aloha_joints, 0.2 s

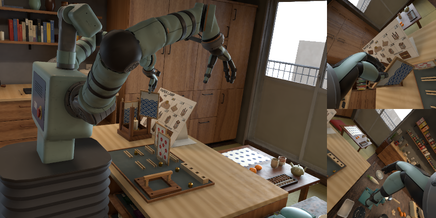R joints 36 129 -9 104 145 -82 41, 380 -408 525, 0 0 -100, 100 0 0, 81, tips 13 -10 103, 18 89 104, 3 89 105. L joints 120 62 -110 103 111 -95 121, 521 240 335, -12 10 -99, -84 -55 4, 0, tips 13 -34 104, 18 -47 104, 4 -46 103. Torso joints 304. Base. Camera -251 -1069 664, 53 80 -27, 84 -53 8
[2.094, 1.082, -1.924, 1.794, 1.937, -1.659, 2.112, 0.00, 0.013, -0.034, 0.104, 0.018, -0.047, 0.104, 0.004, -0.046, 0.103, 0.627, 2.254, -0.149, 1.814, 2.539, -1.425, 0.710, 1.00, 0.013, -0.010, 0.103, 0.018, 0.089, 0.104, 0.003, 0.089, 0.105, 0.304, 0.000, 0.000, 0.000]

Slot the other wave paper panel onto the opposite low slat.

[2.167, 1.057, -1.984, 1.640, 2.128, -1.791, 2.205, 0.00, 0.013, -0.044, 0.100, 0.018, -0.042, 0.102, 0.004, -0.042, 0.100, 0.628, 2.254, -0.149, 1.814, 2.540, -1.425, 0.710, 1.00, 0.013, -0.010, 0.103, 0.018, 0.089, 0.104, 0.003, 0.089, 0.105, 0.304, 0.000, 0.000, 0.000]
